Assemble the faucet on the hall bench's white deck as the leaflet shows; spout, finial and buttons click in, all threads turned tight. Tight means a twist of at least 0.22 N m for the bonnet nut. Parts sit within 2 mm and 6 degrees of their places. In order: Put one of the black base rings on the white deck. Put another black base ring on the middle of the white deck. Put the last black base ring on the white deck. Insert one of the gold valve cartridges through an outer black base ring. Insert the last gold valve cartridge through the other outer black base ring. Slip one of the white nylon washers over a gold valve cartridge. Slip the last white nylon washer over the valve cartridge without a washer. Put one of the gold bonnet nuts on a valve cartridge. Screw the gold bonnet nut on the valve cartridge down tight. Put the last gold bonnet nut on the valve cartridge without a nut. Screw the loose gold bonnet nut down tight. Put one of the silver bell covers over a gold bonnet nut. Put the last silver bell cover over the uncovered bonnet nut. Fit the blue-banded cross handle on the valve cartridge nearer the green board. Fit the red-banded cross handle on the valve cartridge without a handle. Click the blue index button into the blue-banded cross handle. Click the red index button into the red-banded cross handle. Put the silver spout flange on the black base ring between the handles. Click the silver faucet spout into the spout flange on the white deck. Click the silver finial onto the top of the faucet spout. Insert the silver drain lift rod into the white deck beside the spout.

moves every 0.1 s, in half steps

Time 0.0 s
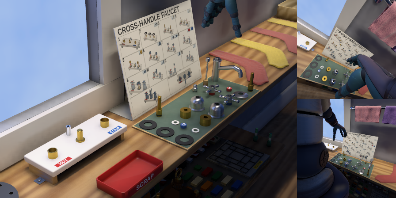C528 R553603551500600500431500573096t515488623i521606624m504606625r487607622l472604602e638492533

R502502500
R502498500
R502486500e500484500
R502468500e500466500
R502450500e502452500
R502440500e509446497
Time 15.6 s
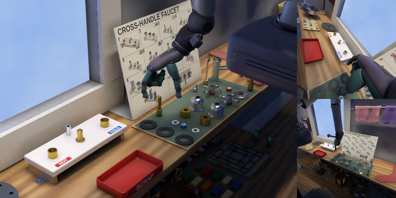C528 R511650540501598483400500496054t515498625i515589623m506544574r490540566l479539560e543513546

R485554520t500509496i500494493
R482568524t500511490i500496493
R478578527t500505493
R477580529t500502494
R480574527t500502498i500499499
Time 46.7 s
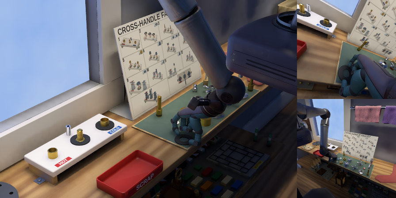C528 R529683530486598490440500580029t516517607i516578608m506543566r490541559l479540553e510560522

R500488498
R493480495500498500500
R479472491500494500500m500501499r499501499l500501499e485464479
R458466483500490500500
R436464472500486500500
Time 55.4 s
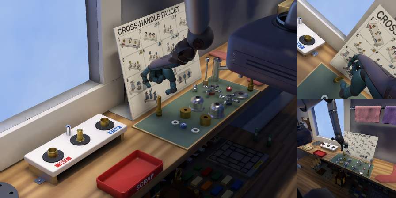C528 R510661565494600502416494554036t515512611i515582613m506543574r490540566l479539560e524527536

R507524507
R504516503
hold
hold
hold
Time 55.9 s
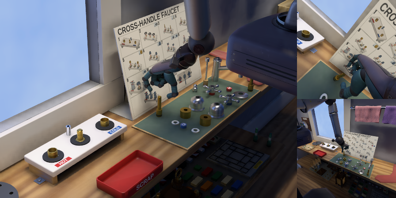C528 R511664567494600503417493555036t515512611i515582613m506543574r490540566l479539560e523530537

R500510498t500503497i500497495
R502518498500502498500t502512495i502488495
R502526498
R502526498t501510498i501490499
R500522498t501507499
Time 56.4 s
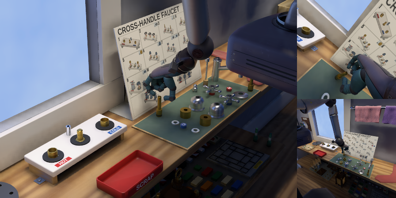C528 R511668566495600503417494555019t517523607i517570608m506543574r490540566l479539560e523533537

R500514500t500501500i500499500
R500508500t500498499i501497499m500500499r500500499l500500499
Rt500500499i500498500m500501500r499500500l500501500
Rt500503500r500500501l500500501
Rt501503500m500500501r500500501l500500501
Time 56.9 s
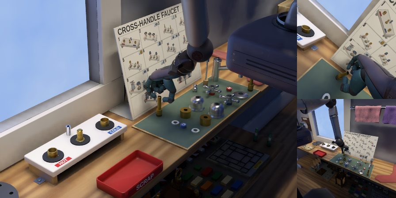C528 R511669566495600503417494555014t517527606i517566608m506544574r490540566l479539560e522535538

Rt500501500i500497499m500499500r500500499l500500499
Rt500501500i500499500r500501500l500500499
Rt500501499i501497499r500500499
Rt500504500i500495500m500501500r500500501
Rt500504500
Rt500504501i500496501
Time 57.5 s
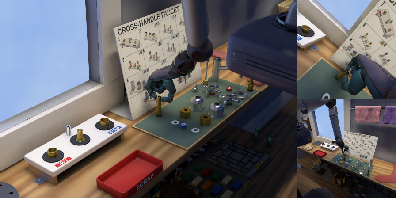C528 R511669566495600503417494555006t517531606i518561608m506544574r490540566l478539559e522535538

Rt500503500i500495500m500500501
Ri500495500
Rt500503500i501494500
Rt500499499i500499499
Rt501502499i501498498m500500499r500500499
R502502498t501504497i501496496m500500497r500500497l501500497
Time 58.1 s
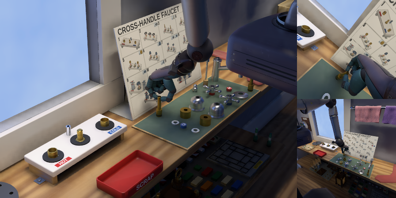C528 R511669566495600503417494555003t517532606i519557608m506543574r490540566l478539559e522535538

Rt501506497i501495497e495502495
Ri501494497m500500497r500500497
R502498500t500505498m500500497r500500497l501501498
R500492498m500500497r500500497l501501498
R495480495m500500497r500500497l500500498
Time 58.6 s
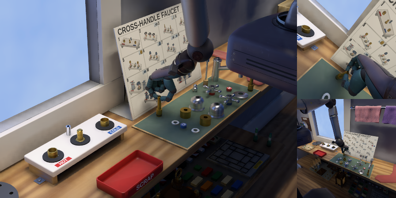C528 R511669566495600503417494556001t518534606i519557608m506543569r490540561l479540555e522535537

R486468486m500500497r500500497l500500498
R466456468
R445450451500498500500m500500497r500501497l500501498
R425454434
R415458424
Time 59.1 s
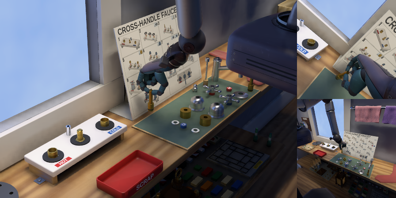C528 R502660559495600503417494555001t518534606i519557608m506544565r490541558l479541552e518525529

R408462419m500501498r500501499l500501499
R406464416500498500500e461460403
R408466419
R411468421m500501499r499501499
R422474431
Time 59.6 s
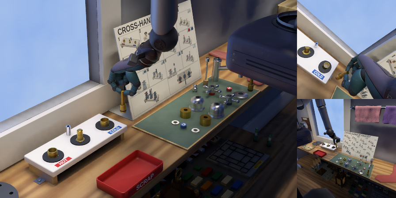C528 R483653543495600503416494554001t518534606i519557608m506545563r490541557l478542551e510517509

R434482441
R452494456
R468504471
R482510485
R495512495
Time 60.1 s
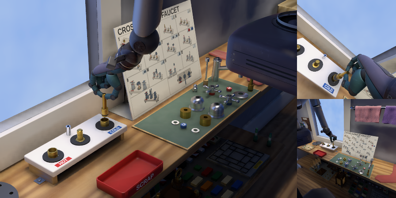C528 R471650532496600503416494554002t518534606i519557608m506545562r490542556l478542551e506516498

hold
hold
hold
hold
R502502500502498500500
R502504500504500501500
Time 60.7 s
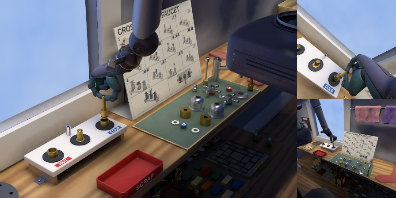C528 R470651532495600504416494554002t518534606i519557608m506545562r490542556l478542551e506517498

R502510498
R502512498
R502514500
R502514500
R502516500
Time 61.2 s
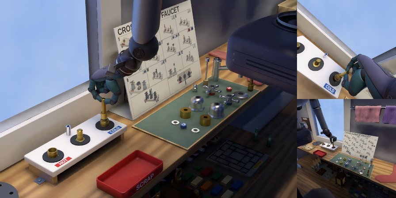C528 R470654532495600505416493554002t518534606i519557608m506545562r490542556l478542551e505519497

R502514500
R502514500
R502514500
R502516500
R502514500
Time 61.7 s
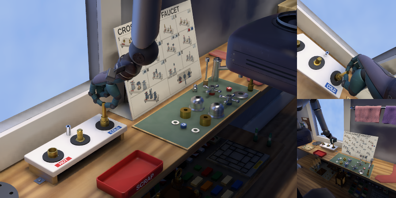C528 R470657532495600505416493554002t518534606i519557608m506545562r490542556l478542551e504523497

R502512498
R502508498
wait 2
Rr500501500
Rt500502499i500497499
R502502500t500499500i500501500r500499500
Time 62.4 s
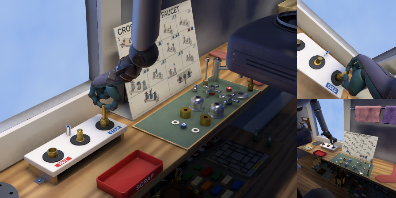C528 R470658532495600505416493554002t518534606i519557608m506545562r490543556l478542551e503524497

Rt500497500i500502500r500499500
Rt500495500i500504499
Rt500493501i499508500m500499503r500499502l500499501
R502502500t500496500m500498507r500499504l501497503
Rt500499500m500498507l501498505
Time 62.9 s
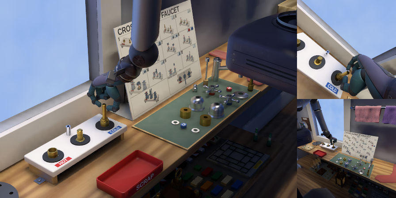C528 R470659532495600505416493554012t518527606i518564608m506544565r490541558l478540552e503524498

Rm500499507r500500506l500499503
R502498500m500500505r500500505l500500502
R502496500r500500504l500500502
R504488501m500501502
R506480501r500500502l501500502
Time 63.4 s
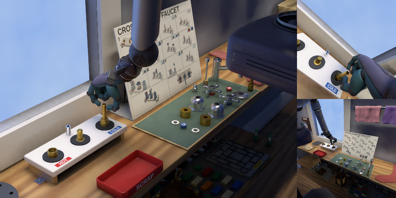C528 R470658532495600505416493554012t518528606i518566608m506543573r490540565l478539557e503523498

R519474511m500500501
R537472524500504502500l501500502
R564478542500508502500
R586486556500512500500l500500501
R603498567500514500500e524496565
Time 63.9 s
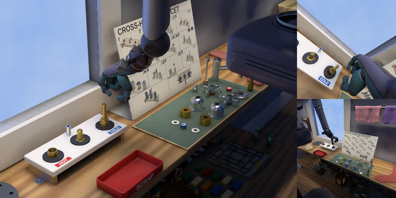C528 R480653538495600505418493557012t518528606i518566608m506543574r490540566l479539559e507518504

R610506574500514500500e527506573
R614510575500514500500e530512578
R616510575498514500500e536514583
R614510575498514500500e540516581
R616512575500514500500
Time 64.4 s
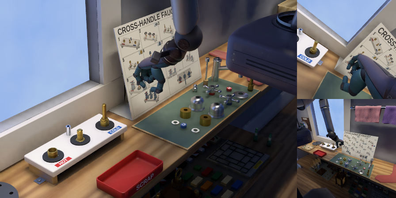C528 R505654555496600505425493566012t518528606i518566608m506543574r490540566l479539559e514520521

R614512575500514500500
R614510575500514500500
R614510575500514500500
R614510575500514500500e561520572
R614512575500514500500e564522569
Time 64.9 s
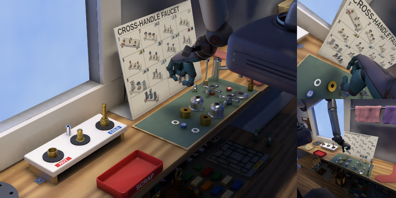C528 R527656570496600506432493573012t518528606i518566608m506543574r490540566l479539559e527524538

R614512575500514500500e567522565
R614510575500514500500e570520560
R614510575500514500500e572520556
R614510573500514500500e575522552
R614510575500514500500e575522548
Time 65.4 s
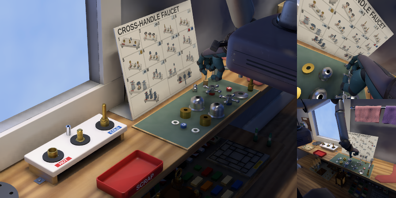C528 R555658588497600506441493580012t518528606i518566608m506543574r490540566l479539559e543529552

R614510575500514500500e578526545
R612510574500514500500e577524538
R610510572500514500500e576524534
R608510570500514500500e574526530
R599510564500514500500e567526525
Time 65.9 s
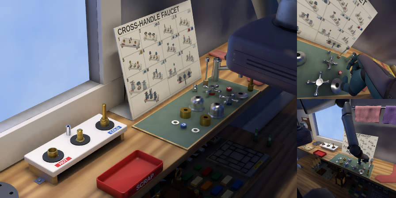C528 R580660604497600505450494586012t518528606i518566608m506543574r490540566l479539559e560535560

R588512556500514500500e558526519
R566514543500512500500
R548518530500510500500
R529518519500508500500
R515514510
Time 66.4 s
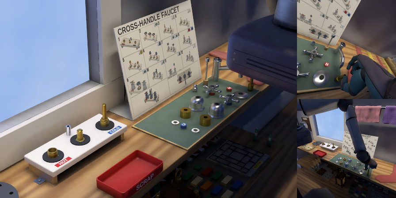C528 R594663614497600505458494590012t518528606i518566608m506543574r490540566l479539559e570541564

R506510503
R502504500
hold
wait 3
R498500498
hold
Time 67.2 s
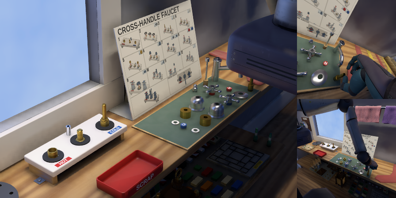C528 R595665614497600505459494591012t518528606i518566608m506543574r490540566l479539559e571542564

hold
hold
R500510498
R501518496
R501524496
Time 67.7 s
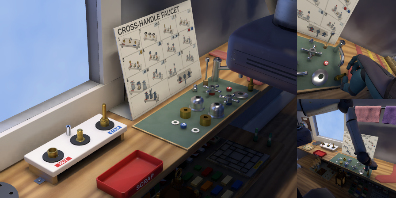C528 R595666614497600505458494591012t518528606i518566608m506543574r490540566l479539559e571542564

R500526498
R500520498
R500514500
hold
hold
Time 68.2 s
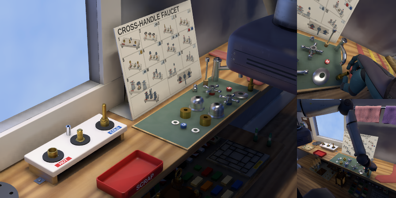C528 R595669614497600505458494591012t518528606i518566608m506543574r490540566l479539559e571546564

R500502498
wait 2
Rt500505500i500495500
hold
Ri501495500
Ri501495500
Rt500501500i501495500
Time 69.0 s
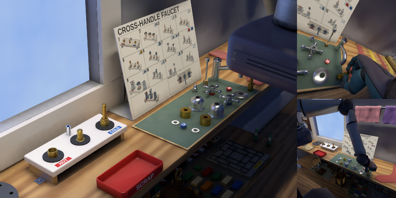C528 R595670614497600505458494591004t518533606i518560608m506543574r490540566l479539559e571546564

Rt500502500i500495500
Rt500500501i500495500
Rt500500499i500498498r500500499
Rt501503498i501497497m500500497r500500497l500501498
Rt501506496i501496496l501500497
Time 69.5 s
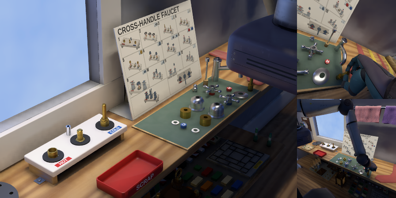C528 R595670614497600505458494591002t518533606i519556608m506543574r490540565l479539559e571546564

R500500498m500500497r500500497l501500497
R500496498t500506498i501494498m500500497r500500497l501501498
R498484498m500500497r500500497l501500498
R495468495m500500497r500500497l500500498
R484452487502496500500m500500497r500500497l500500498
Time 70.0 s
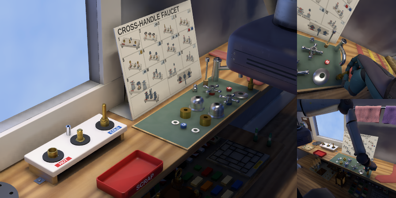C528 R595668614497600505459494591001t518534606i519556608m507543569r490540561l479540555e571543564

R470438475502492500500
R448436457500488500500i501494496m500500497r500501497l500501498
R426442440500488500500e438432472
R409454425500486500500
R400466417500486500500m500501498r500501499l500501499
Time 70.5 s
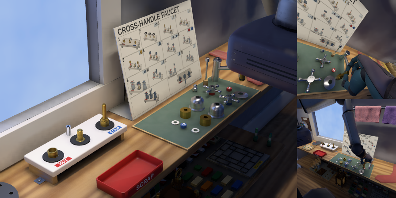C528 R582654604497600506452493587001t518534606i519556608m507544565r490541557l479541552e560530559

R398476417498486500500
R396484415498486500500
R394490414498486500500m500501499r499501499e424474454
R394494414500486500500
R394498414500486500500
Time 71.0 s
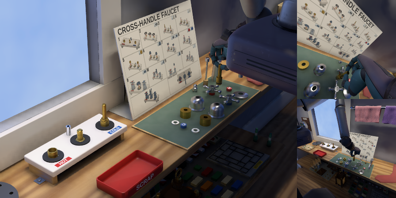C528 R558650586497600505442494582002t518534606i518556608m507545563r490542556l478541551e544522550

R396500415500486500500
R394500414500486502500
R394500414500486502500e431486437
R394498414500486502500e432488431
R396500413500484500500
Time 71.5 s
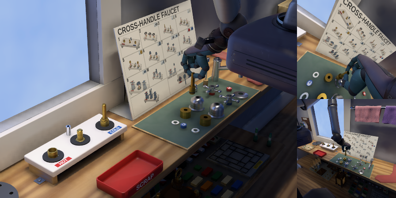C528 R534650567496600505434493575002t518534606i518556608m507545563r490542556l478542551e528519537

R396500415500484500500
R396500415500486500500
R394498414500486500500
R396498415500486500500e451484411
R396498415500486500500e455486410
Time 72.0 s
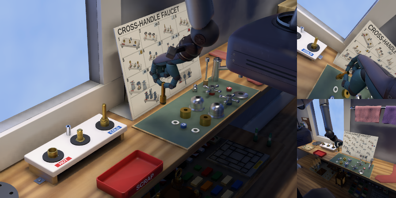C528 R511649548496600505426494567002t518534606i518556608m507545563r490542556l478542551e515516519

R396500415498486500500e461488411
R394500414500486502500e467488412
R394500414500486502500
R396498415500486500500
R396498415500486500500
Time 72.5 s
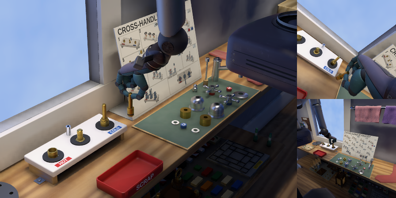C528 R487649529495600504419494559002t518534606i518556608m507545563r490542556l478542551e508514500

R394498414500486500500
R394498414500486500500
R396498415500486500500
R396498415500486502500
R398498417500486502500
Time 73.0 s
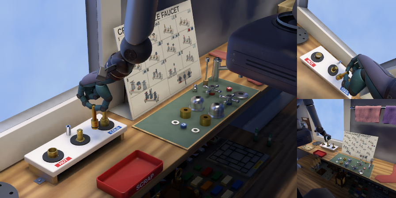C528 R465649513495600503414494550002t518534606i518556608m507545563r490542556l478542551e505514482

R399498419500486502500
R409500425500486500500
R419502435500486500500
R437508448500488500500
R455514465
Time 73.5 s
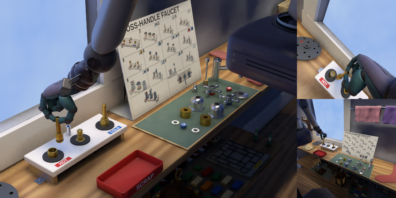C528 R443649495495600502409494540002t518534606i518556608m507545563r490542556l478542551e503519469

R475518478500496502500
R489516490
R499510496
R502506500
hold
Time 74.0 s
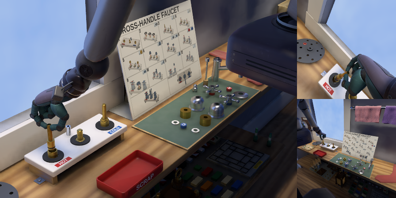C528 R439652492494600502408494538002t518534606i518556608m507545563r490542556l478542551e502523467

hold
hold
hold
hold
R504500503
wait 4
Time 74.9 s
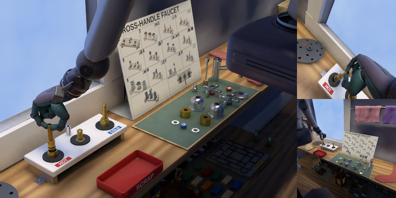C528 R439652492494600502408494538002t518534606i518556608m507545563r490542556l478542551e502523468

R504502499502500500500
R505504497504500501500
R505506497
R504508499
R502510502
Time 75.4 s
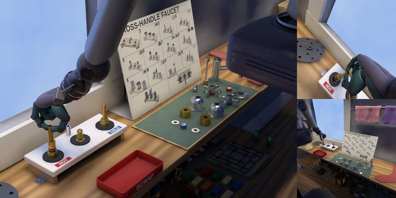C528 R440653492494600504408493538002t518534606i518556608m507545563r490542556l478542551e502524465

R502512500
R502514500
R502514500
R502514500
R502514500
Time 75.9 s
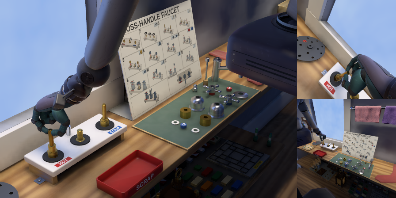C528 R439656492494600504408493538002t518534606i519556608m507545563r490542556l478542551e501526466

R504514501
R504514501
R502510500
R502508500
hold
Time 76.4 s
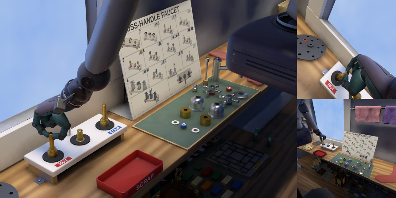C528 R440658492494600504408493538002t518534606i519556608m507545563r490542556l478542551e500529466

hold
hold
Rt500503498i501497498
Rt500501500i500499500
Rt500498500i500502500
Rt500495501i499504500
